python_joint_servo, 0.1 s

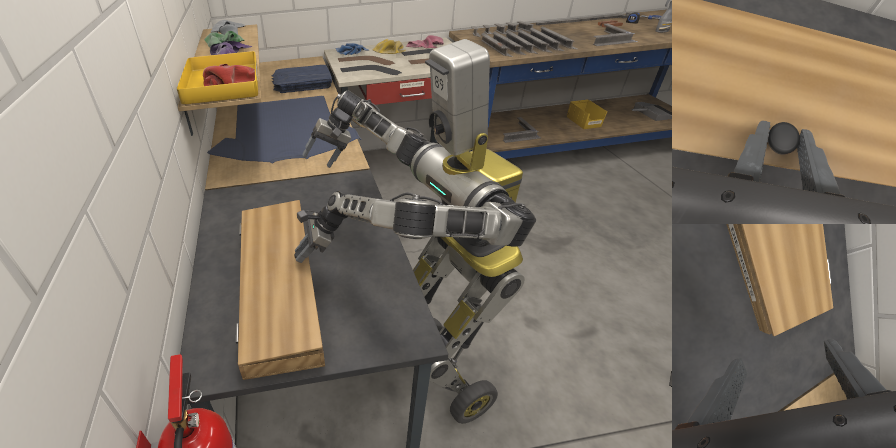R joints 120 86 -77 135 93 -105 -28, 335 -347 1084, 51 -15 -85, 81 -25 53, 80. L joints 112 -2 -115 90 -109 56 -94, 510 -109 929, 60 -19 -78, -30 -95 1, 30. Torso joints 341. Base. Camera 781 819 1793, -31 -72 -62, -90 43 -5
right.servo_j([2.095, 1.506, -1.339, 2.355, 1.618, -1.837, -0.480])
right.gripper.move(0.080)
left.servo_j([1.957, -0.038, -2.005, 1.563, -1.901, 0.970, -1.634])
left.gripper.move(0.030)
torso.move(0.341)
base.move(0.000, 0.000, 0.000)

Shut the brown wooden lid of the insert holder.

right.servo_j([2.095, 1.506, -1.338, 2.356, 1.619, -1.838, -0.479])
left.servo_j([1.955, -0.040, -2.010, 1.570, -1.906, 0.975, -1.628])
left.gripper.move(0.024)
